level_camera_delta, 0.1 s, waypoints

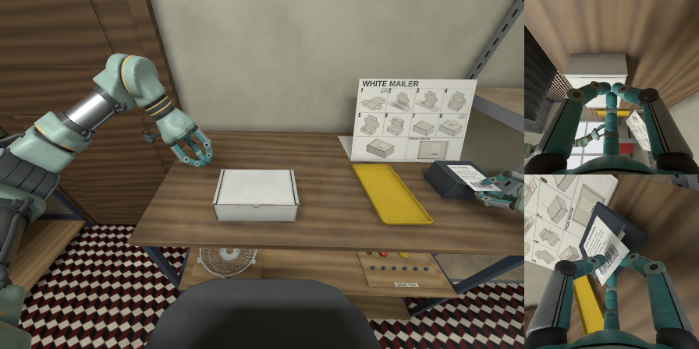R 639 394 377, 2 53 85, -1 85 -53, 21, tips 0 -19 147, 16 9 147, -16 9 147. L -166 330 434, 42 91 0, -45 21 87, 4, tips 0 10 147, 9 -5 147, -9 -5 147. Base. Head 1 42. Camera 472, 0 67 75, 100 0 0

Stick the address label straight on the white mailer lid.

R500500500499501501486t500507500i493496500m508496500 L501499500500501500499i500499501m500500500 B500500500 E503500
